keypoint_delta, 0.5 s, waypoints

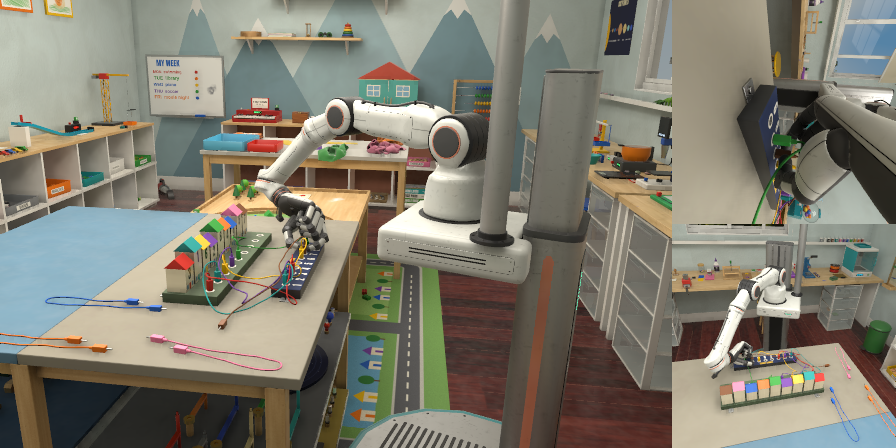R -86 538 1574, -6 58 -82, 99 -10 -14, 0, tips 21 53 154, 26 81 158, 9 63 89, -14 62 80, -31 59 72. Base. Camera 1338, 0 28 96, 100 -2 0

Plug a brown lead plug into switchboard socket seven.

R500508500496500501504500499t508528484i505471480m500500500r500500500l501500501 B500500500
